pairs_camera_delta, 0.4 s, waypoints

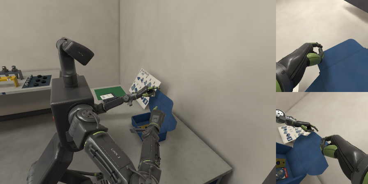R 119 152 881, 31 22 92, 14 -97 19, 0, tips 33 78 94, 28 107 124, 6 40 64, -10 38 59, -22 38 55. L 133 19 1087, 95 27 13, -30 85 44, 0, tips 32 -78 94, 29 -110 121, 6 -40 64, -9 -38 59, -22 -37 54. Base. Camera 1569, 5 -89 -45

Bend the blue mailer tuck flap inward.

R: position x=+23 y=-28 z=+30 rotation rx=+12.1 ry=+11.1 rz=+2.7 thumb thumb_x=+0 thumb_y=+0 thumb_z=+1 index index_x=+1 index_y=+4 index_z=-2 middle middle_x=+0 middle_y=+0 middle_z=+0 ring ring_x=+0 ring_y=+0 ring_z=+0 little little_x=+0 little_y=+0 little_z=+0 | L: position x=+31 y=-1 z=+18 rotation rx=+0.1 ry=-0.1 rz=-0.1 thumb thumb_x=+0 thumb_y=+0 thumb_z=+0 index index_x=+0 index_y=+0 index_z=+0 middle middle_x=+0 middle_y=+0 middle_z=+0 ring ring_x=+0 ring_y=+0 ring_z=+0 little little_x=+0 little_y=+0 little_z=+0 | base forward=+0 left=+0 turn_left=+0.0
